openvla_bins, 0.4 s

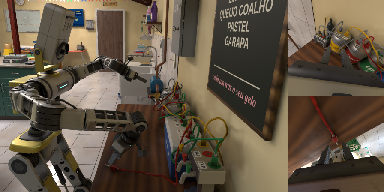R -115 252 892, -45 76 47, -49 24 -84, 38. L -4 -98 1384, 80 38 46, 39 26 -88, 32. Base. Camera 553, 2 -96 -28

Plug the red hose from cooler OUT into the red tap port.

128 134 130 129 125 129 87 128 128 128 128 128 128 73 128 128 128
